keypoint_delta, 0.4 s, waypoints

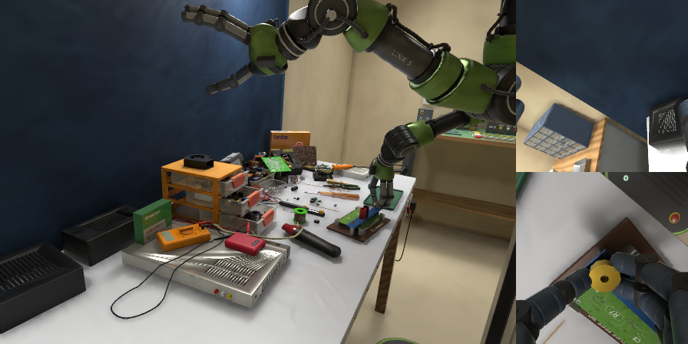R 417 416 1025, 0 100 -2, 19 -1 -98, 13, tips 0 -16 143, 12 15 145, -12 14 145. L -99 -20 629, -99 9 15, 15 83 53, 126, tips 0 75 145, 12 -74 147, -12 -74 147. Base. Camera 475, 1 30 95, 100 -3 0

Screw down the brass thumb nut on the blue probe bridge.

R501499498523501482480501522t500520491i500485494m500485494 L500500500 B500500500
